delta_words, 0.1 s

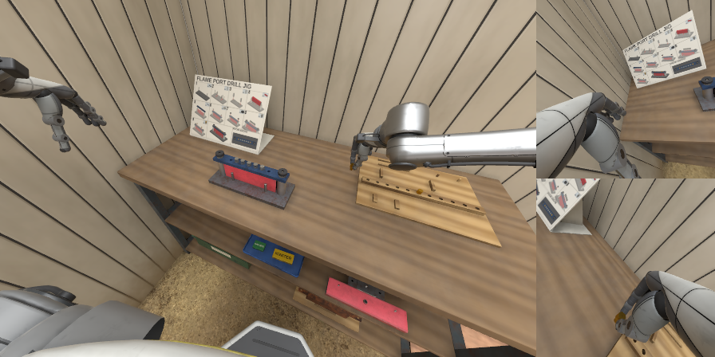R 301 396 486, 0 100 0, 6 0 100, 3, tips 16 36 134, 17 62 136, 7 48 68, -11 46 60. L -459 227 401, 0 100 0, 12 0 -99, 104, tips 9 10 133, 25 -112 135, 6 -113 135, -11 -113 131. Base. Camera 511, 0 69 72, 100 0 0

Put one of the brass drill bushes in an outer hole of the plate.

R left 56 up 7 away 4 tipaway 0 close 3t501510497i502489496m500499500r500499500 L right 0 B500500500
